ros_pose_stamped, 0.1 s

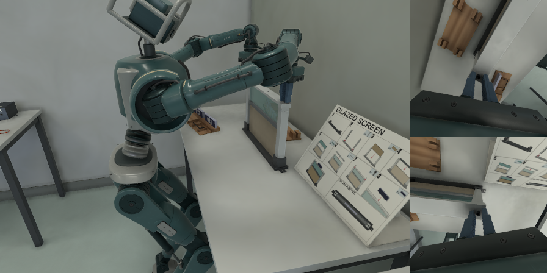R 496 -75 298, 0 0 -100, 35 -94 0, 16. L 495 315 298, 0 1 -100, -96 -28 0, 16. Base. Camera 49 -962 608, 14 89 -43, 98 -18 -5
right_pose: {position: {x: 0.4962, y: -0.0749, z: 0.2979}, orientation: {x: -0.984, y: -0.176, z: -0.001, w: 0.001}}
right_gripper: {position: 0.0157}
left_pose: {position: {x: 0.4951, y: 0.3151, z: 0.2980}, orientation: {x: -0.800, y: 0.601, z: 0.000, w: 0.003}}
left_gripper: {position: 0.0157}
base: {forward: 0.0000, left: 0.0000, turn_left: 0.000}

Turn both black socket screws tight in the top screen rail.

right_pose: {position: {x: 0.4962, y: -0.0749, z: 0.2979}, orientation: {x: -0.916, y: -0.401, z: -0.001, w: 0.002}}
left_pose: {position: {x: 0.4951, y: 0.3152, z: 0.2980}, orientation: {x: -0.919, y: 0.393, z: -0.003, w: 0.003}}
base: {forward: -0.0001, left: 0.0002, turn_left: 0.000}
